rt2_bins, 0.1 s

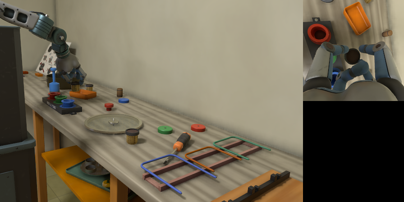R 317 -455 121, 33 -44 -83, -80 -60 1, 42, tips 0 -31 157, 33 0 157, 0 30 157, 24 0 98. Base. Camera -947 62 370, 76 -60 -24, -61 -79 4

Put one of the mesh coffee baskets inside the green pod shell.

0 129 142 127 129 128 138 212 128 128 128 128 128 128 128 128 128 128 128 128 128 128 128
